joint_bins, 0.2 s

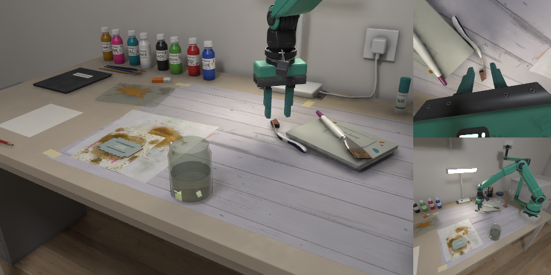R joints 33 39 90 51 18, 437 -279 58, 0 0 -100, 77 64 0, 36. Camera 80 557 448, 50 -74 -45, -84 -54 -3

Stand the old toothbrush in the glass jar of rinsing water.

128 132 129 124 130 83
